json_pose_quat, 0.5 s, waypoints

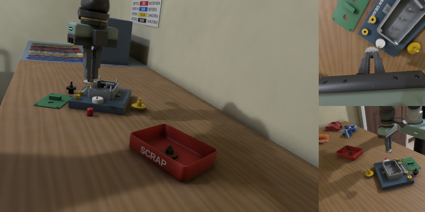R 558 256 106, -1 0 -100, 96 27 -1, 9. Camera 449 -385 256, 42 85 -32, 91 -40 14
{"arm": {"position": [0.558, 0.256, 0.106], "rotation": [0.002, -0.604, -0.797, 0.004], "gripper": 0.009}}

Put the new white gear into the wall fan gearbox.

{"arm": {"position": [0.612, 0.338, 0.104], "rotation": [-0.001, -0.818, -0.575, 0.002], "gripper": 0.000}}
